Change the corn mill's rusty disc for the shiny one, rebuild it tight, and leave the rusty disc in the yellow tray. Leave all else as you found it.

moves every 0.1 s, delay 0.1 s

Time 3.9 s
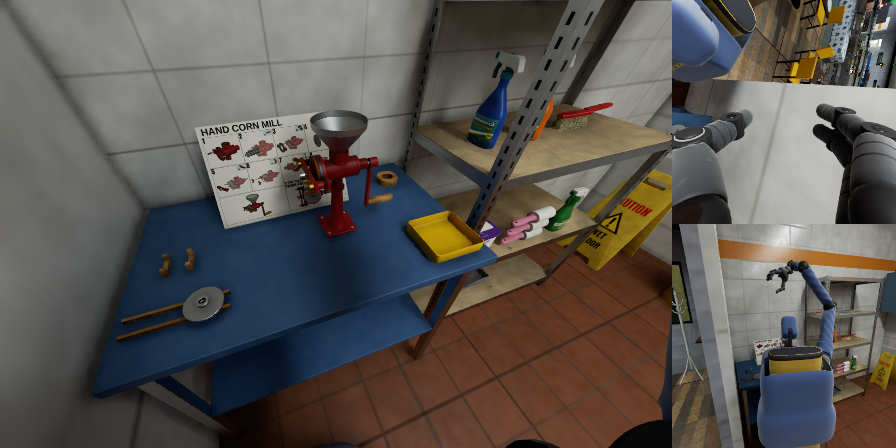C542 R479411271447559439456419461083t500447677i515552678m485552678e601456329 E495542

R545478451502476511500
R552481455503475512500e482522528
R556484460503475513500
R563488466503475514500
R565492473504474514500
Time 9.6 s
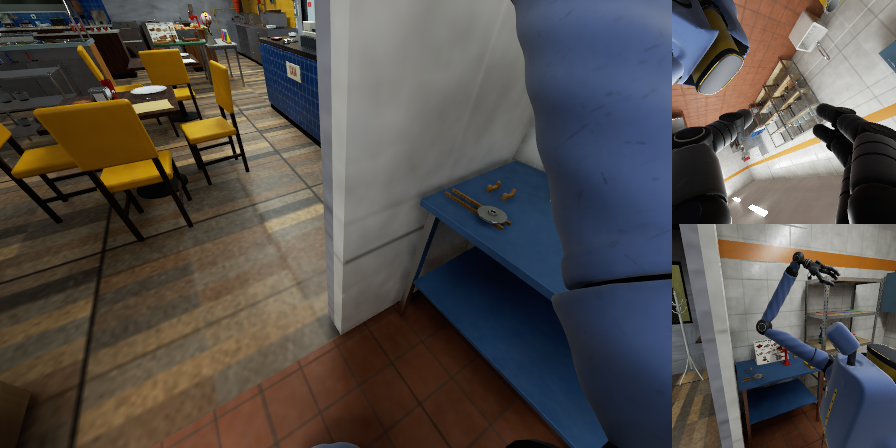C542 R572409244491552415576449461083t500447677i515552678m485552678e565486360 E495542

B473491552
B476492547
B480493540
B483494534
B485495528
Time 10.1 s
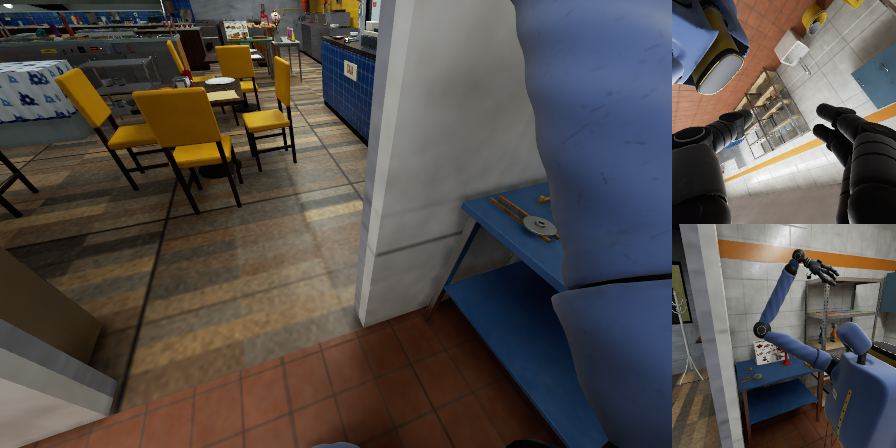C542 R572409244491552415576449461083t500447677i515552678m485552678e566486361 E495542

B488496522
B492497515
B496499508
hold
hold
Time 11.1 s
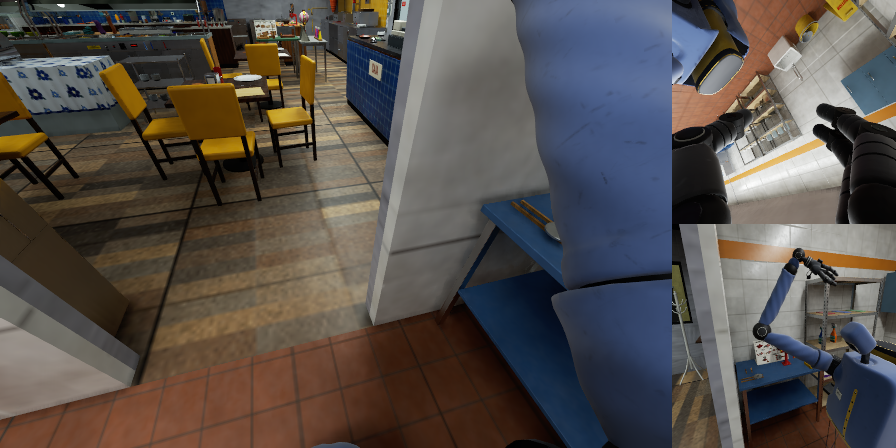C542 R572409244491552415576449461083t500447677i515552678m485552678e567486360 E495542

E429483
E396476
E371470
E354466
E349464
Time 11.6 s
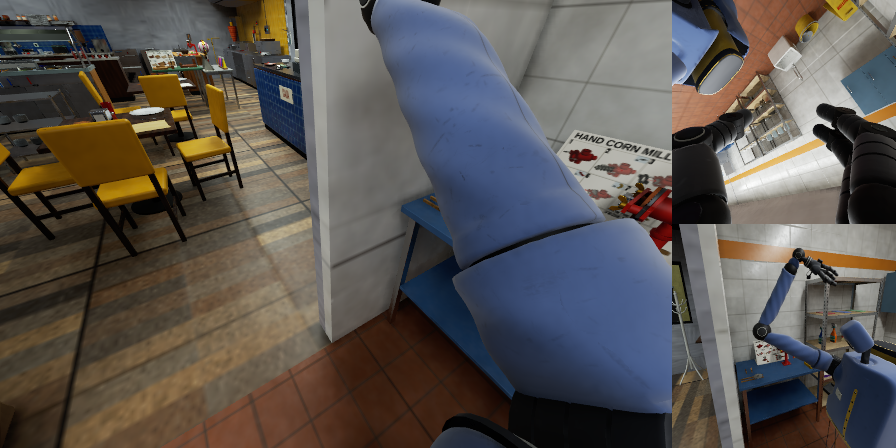C536 R558412273530552420586449499083t500447677i515552678m485552678e502488375 E469536

E355466
E373470
E401476
E436485
hold
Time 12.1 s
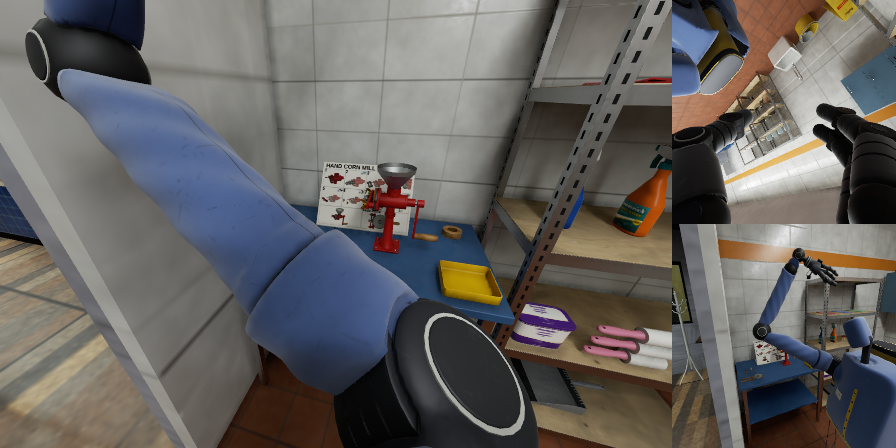C527 R519415297572552454569449551083t500447677i515552678m485552678e413491344 E432527

hold
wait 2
R501499498
hold
hold
R504506503498497501500
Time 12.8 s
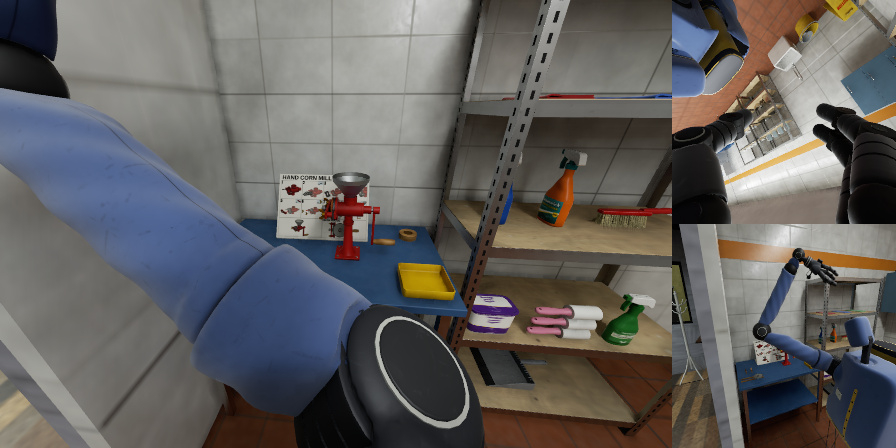C525 R511416298577552463563449558083t500447677i515552678m485552678e400492333 E425525

R507515511496493503500
R503525526491488504500
R496534542487484505500
R488539553484482504500
R483540557483483503500
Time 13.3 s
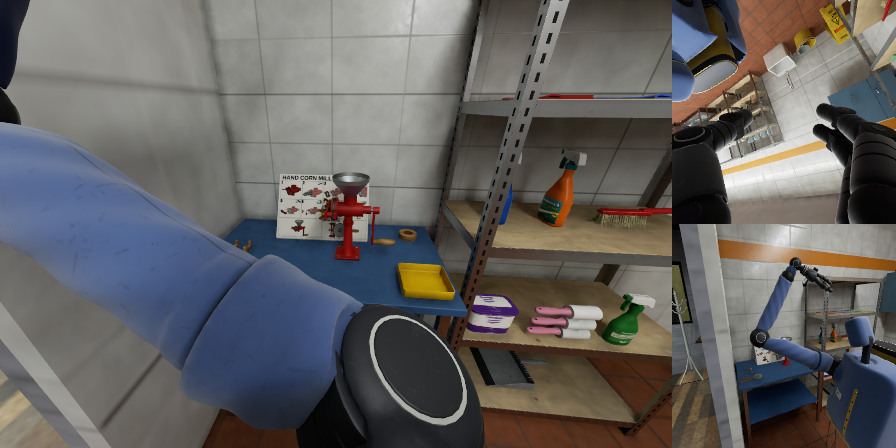C525 R510430316581551470551466579083t500447677i515552678m485552678e389503318 E425525

R481539556483485503500
R482539555482486503500
R483539556481487503500
R485539556480488503500
R488538557480489503500
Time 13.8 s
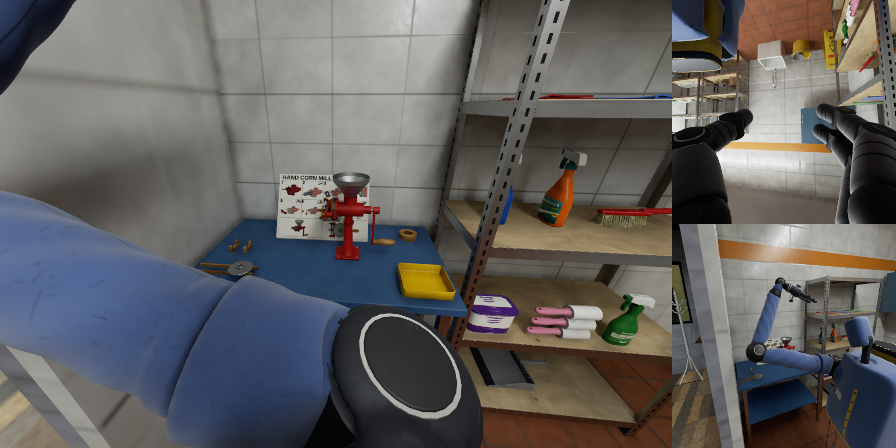C525 R501452347585544472532500595083t500447677i515552678m485552678e381516306 E425525

R491538559480490504500
R491536559479491506500
R490536560478491507500
R488536559478491508500
R486536558477491509500
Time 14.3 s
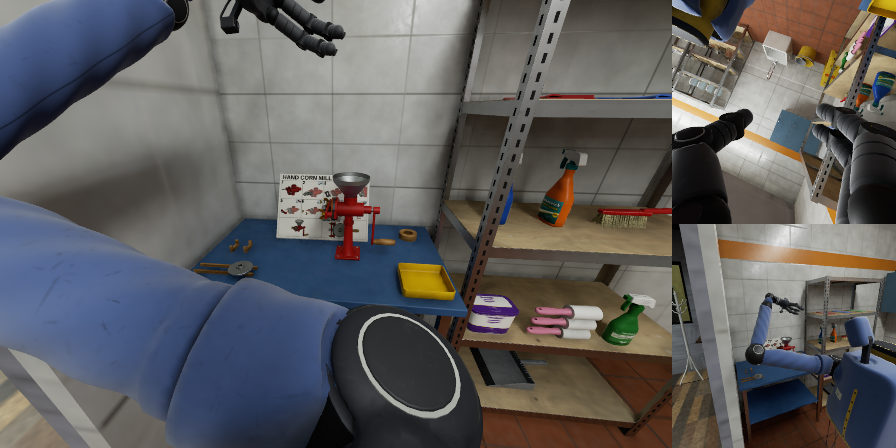C525 R495472379586539467515541590083t500447677i515552678m485552678e381518309 E425525

R485537556477491510500
R485539556476491510500
R484541554476491510500
R484543553476491511500
R483544551476492511500e513483523
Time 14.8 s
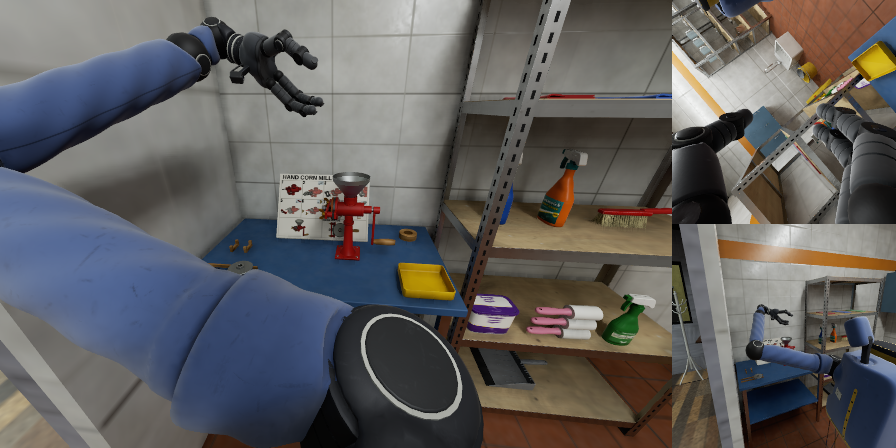C525 R486494409585537462494577563083t500447677i515552678m485552678e385515320 E425525

R483545549476492511500e515484528
R484548547477492511500
R485550546478493511500
R487553543481494509500
R491555541485494507500
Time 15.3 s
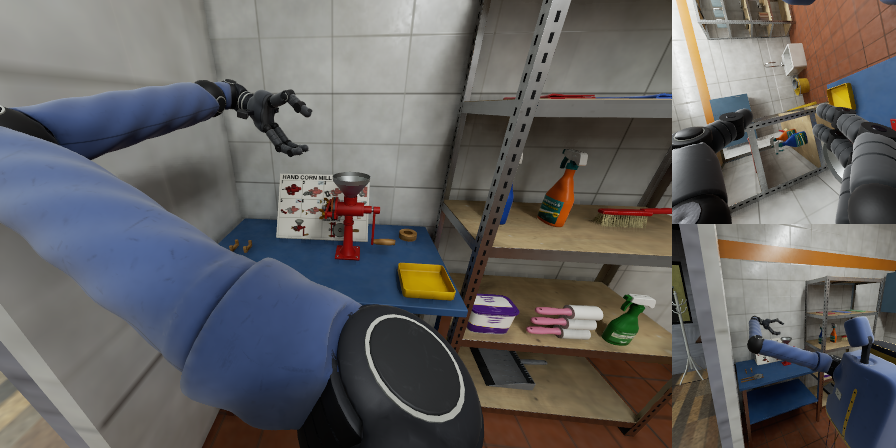C525 R478518432584535457476593528083t500447677i515552678m485552678e390512332 E425525

R494558538489493503500
R498559536492492499500
R501562535494491495500
R505562534496491492500
R510563533497490491500
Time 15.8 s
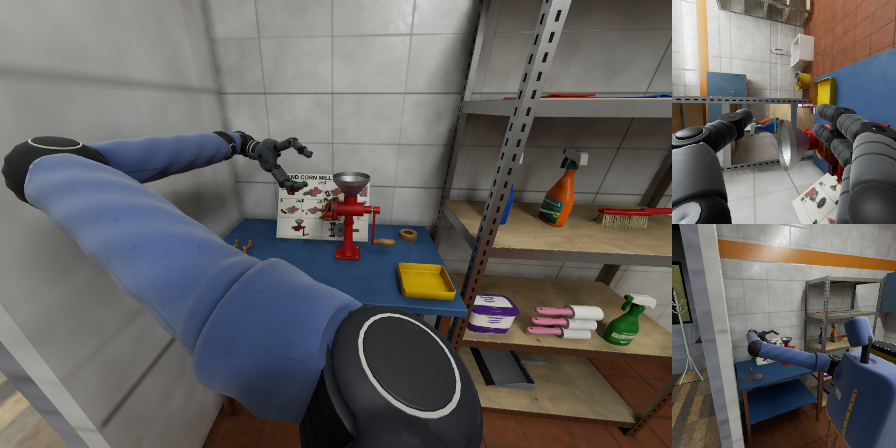C525 R475550452589525462476597507083t500447677i515552678m485552678e393524346 E425525

R515562532498490491500
R520561531499489490500
R523561531499489489500
R522551525500490490500
R520537519500492493500
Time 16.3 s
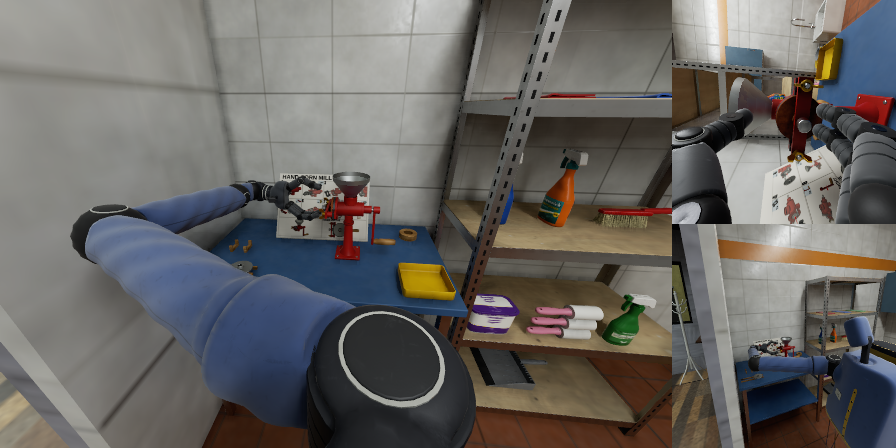C526 R485585470598503479497600500083t500447677i515552678m485552678e394562357 E425525

R513520510500494496500
hold
R501499500
hold
hold
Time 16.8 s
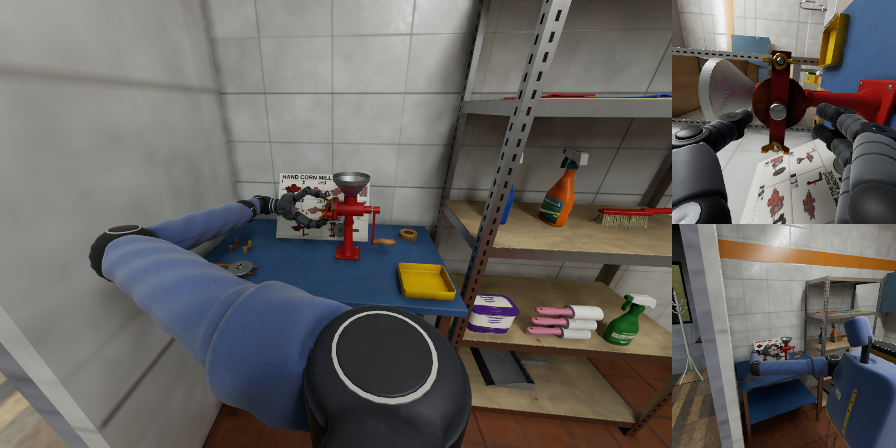C525 R488590474599500484500600500083t500447677i515552678m485552678e394568358 E425525

R501498499
hold
R500497499
R500497499
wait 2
R495502486501499500500
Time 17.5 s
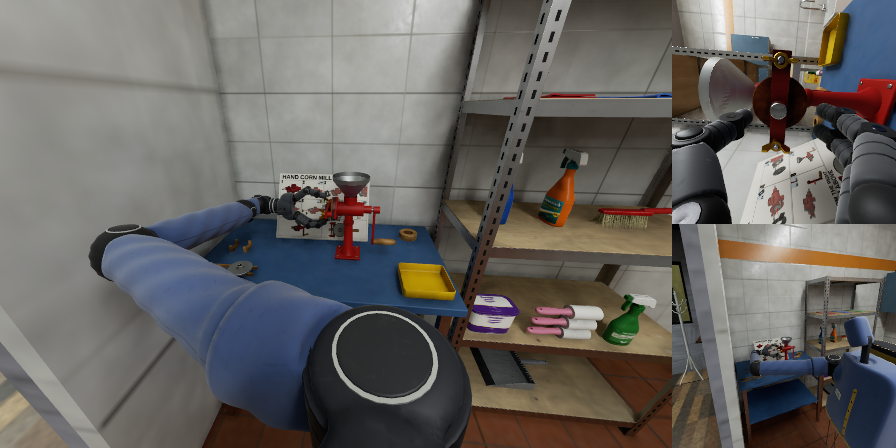C525 R488590474599500484500600500083t500447677i515552678m485552678e394568358 E425525

R488508473501498500500
R480513460500497500500e479506462
R479516454500496500500
R485514457500497500500
R495511465500498501500
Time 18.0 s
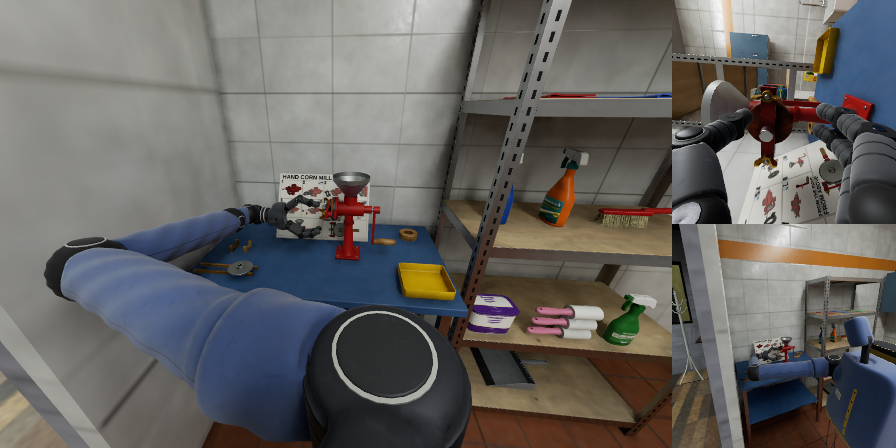C525 R481595459599499489501600500083t500447677i515552678m485552678e386569342 E425525

R511506479500499501500
R519501491
R516492504
R507485513
R503488519
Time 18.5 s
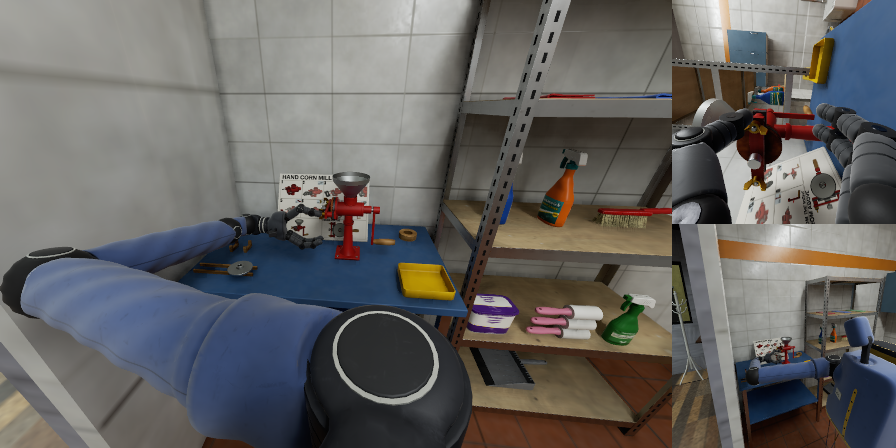C525 R485598451600500491500600500083t500447677i515552678m485552678e382568334 E425525

R502497522
R503508521
R503516515
R502521504
R500522494
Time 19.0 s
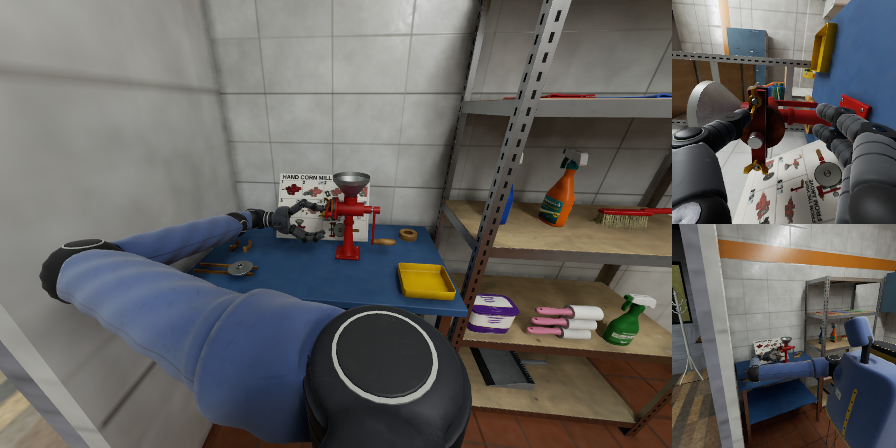C525 R486599461600500490500600500085t500445677i515552678m485552678e387569344 E425525

R499517484
R498511477t500503500
R498500475
R499489476t500503500
R499480483
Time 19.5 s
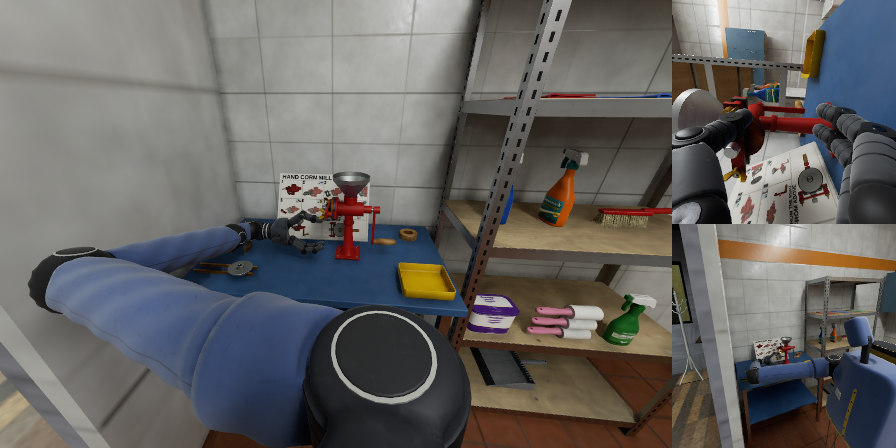C525 R485607454600500491500600500082t500447677i515552678m485552678e384570338 E425525

R499475491t500499500
R501474502
R502478512t500496500
R503486520
R503496523t500496500
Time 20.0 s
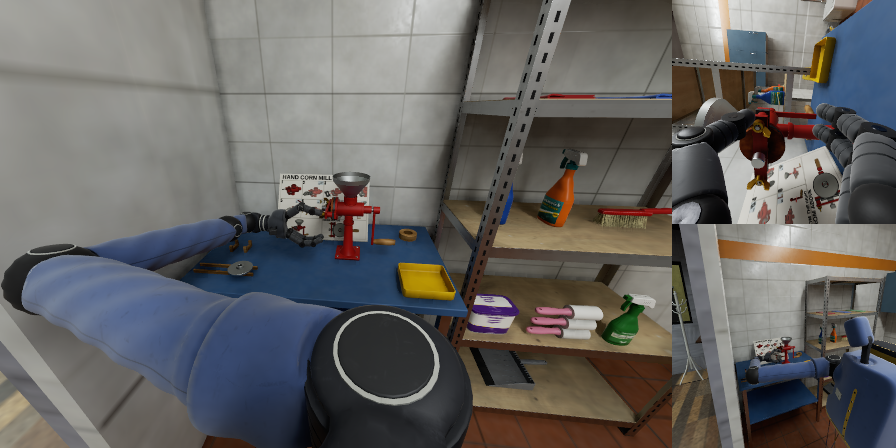C525 R485595453600500491500600500081t500449677i515552678m485552678e383566337 E425525

R503507521t500497500
R502515517t500498500
R501520507
R500522497t500502500
R499519486
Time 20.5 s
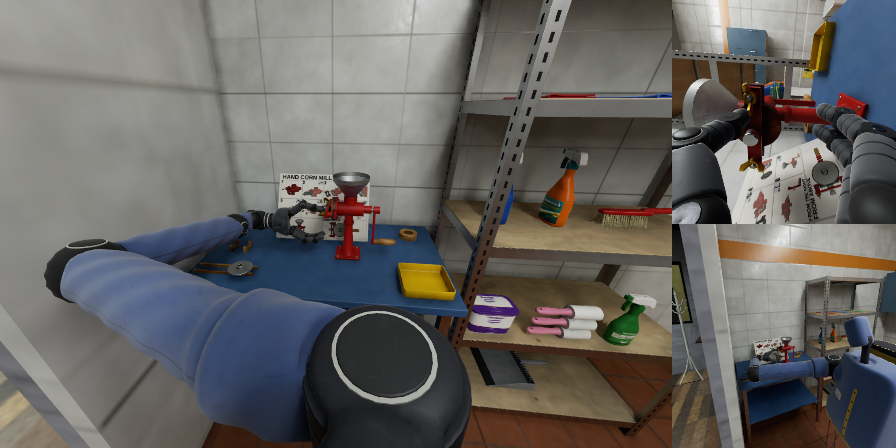C525 R486602461600500491500600500087t500443677i515552678m485552678e387571344 E425525

R499512479t500504500
R499502475t500505500
R499492475
R498482480t500502500
R499476489
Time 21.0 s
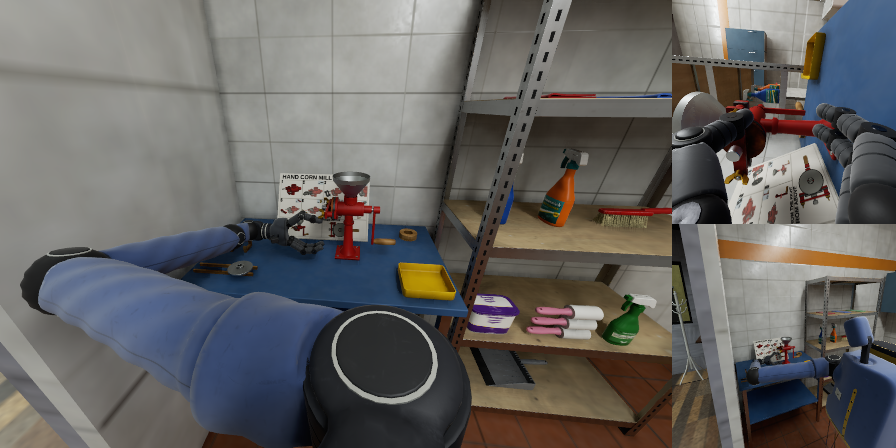C525 R485605451600500491500600500081t500449677i515552678m485552678e383568335 E425525

R501474500t500498500
R502476510t500497500
R503484518t500496500
R503493523t500496500
R503505522t500496500
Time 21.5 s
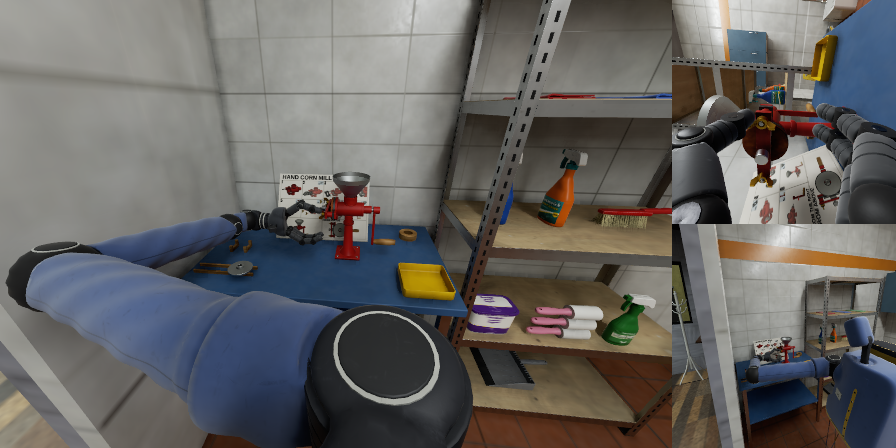C525 R485595454600500491500600500081t500449676i515552678m485552678e383566337 E425525

R502513518
R501519509
R501522500
R500520488t500503500
R499514480
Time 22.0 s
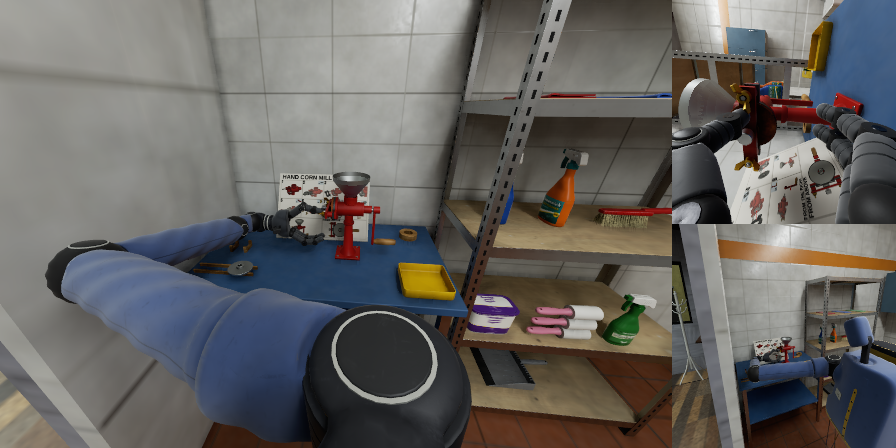C525 R485604461600500491500600500087t500443676i515552678m485552678e386571343 E425525

R498504475t500504500
R498494475t500504500
R498484479t500502500
R499477486
R501475497
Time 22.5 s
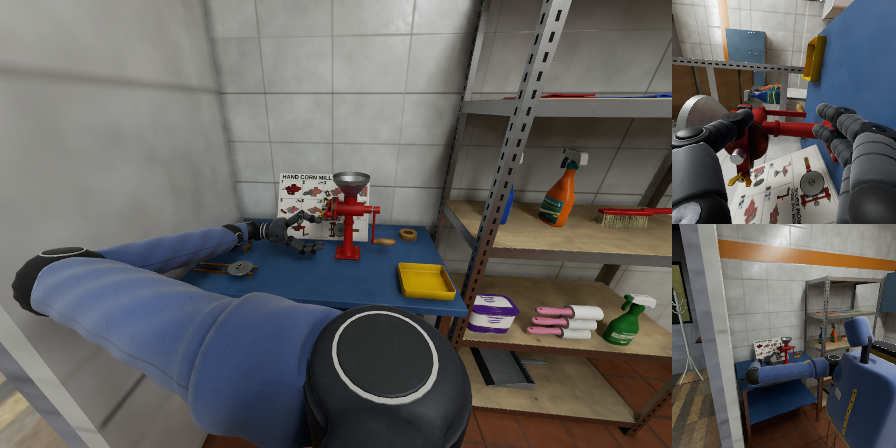C525 R484603450600500491500600500080t500449676i515552678m485552678e382567334 E425525

R502476508t500498500
R503482517t500497500
R503491522t500496500
R503502522
R502511520t500497500
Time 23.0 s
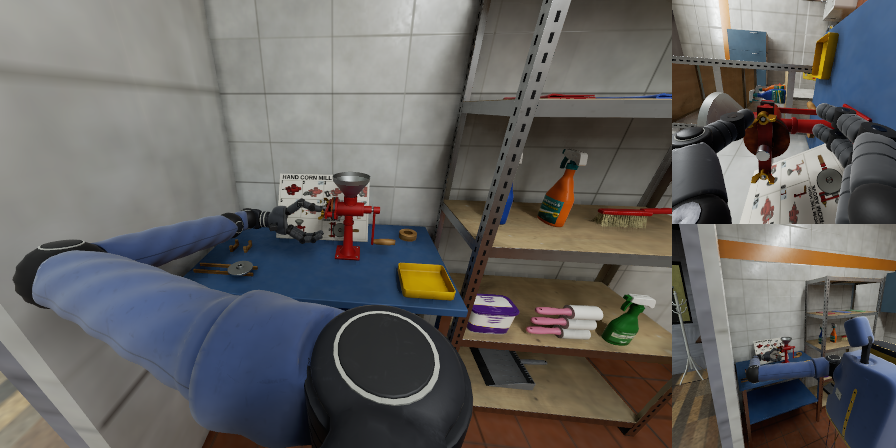C525 R485595457600500491500600500083t500447676i515552678m485552678e385567341 E425525

R501518512
R501522502t500501501
R500520490
R499516482t500504500
R499507476
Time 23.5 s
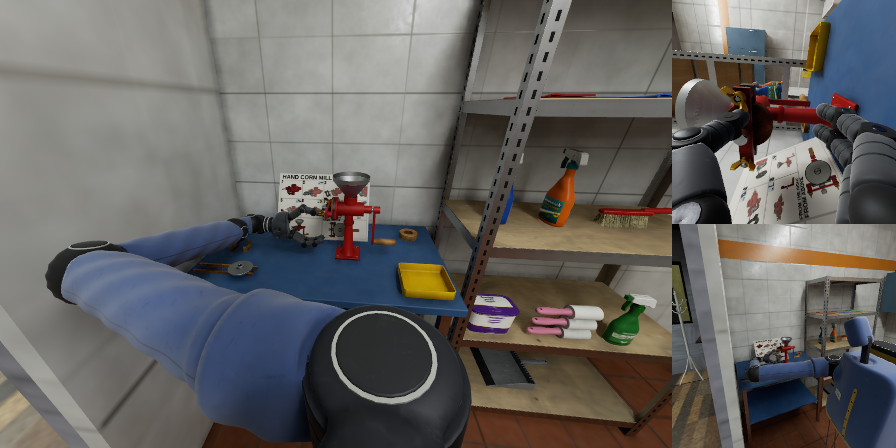C525 R485605460600500491500600500087t500442677i515552678m485552678e387570343 E425525

R498497475t500505500
R498486478t500503500e492497483
R499478484
R500475494t500499500
R501474505t500497500
